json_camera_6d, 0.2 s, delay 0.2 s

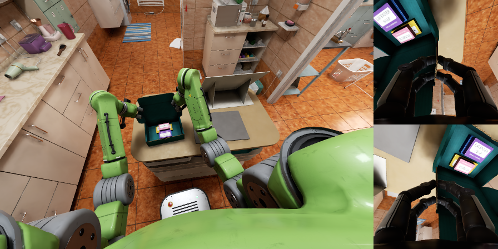R -42 -105 728, -20 29 94, -80 50 -33, 0, tips 19 -4 145, 18 8 145, -18 7 144, -18 -5 143. L -273 -61 698, 9 7 99, -98 -15 10, 0, tips 19 7 144, 18 -5 144, -18 -7 143, -18 6 144. Base. Head -14 57. Camera 1605, 0 -54 -84
{"right": {"position": [-0.042, -0.105, 0.728], "rotation": [0.566, 0.814, -0.132, -0.799, 0.503, -0.329], "gripper": 0.000, "thumb": [0.019, -0.004, 0.145], "index": [0.018, 0.008, 0.145], "middle": [-0.018, 0.007, 0.144], "ring": [-0.018, -0.005, 0.143]}, "left": {"position": [-0.273, -0.061, 0.698], "rotation": [-0.160, 0.986, -0.055, -0.983, -0.153, 0.105], "gripper": 0.000, "thumb": [0.019, 0.007, 0.144], "index": [0.018, -0.005, 0.144], "middle": [-0.018, -0.007, 0.143], "ring": [-0.018, 0.006, 0.144]}, "base": [0.000, 0.000, 0.000], "head": [-0.245, 0.993]}

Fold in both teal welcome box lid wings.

{"right": {"position": [-0.057, -0.099, 0.724], "rotation": [0.124, 0.967, -0.224, -0.991, 0.111, -0.069], "gripper": 0.000, "thumb": [0.019, 0.021, 0.127], "index": [0.018, -0.028, 0.119], "middle": [-0.018, -0.025, 0.122], "ring": [-0.018, 0.026, 0.121]}, "left": {"position": [-0.255, -0.061, 0.698], "rotation": [0.274, 0.961, -0.031, -0.949, 0.266, -0.168], "gripper": 0.000, "thumb": [0.019, -0.015, 0.129], "index": [0.018, 0.028, 0.119], "middle": [-0.018, 0.027, 0.120], "ring": [-0.018, -0.028, 0.119]}, "base": [0.000, 0.000, 0.000], "head": [-0.244, 0.993]}
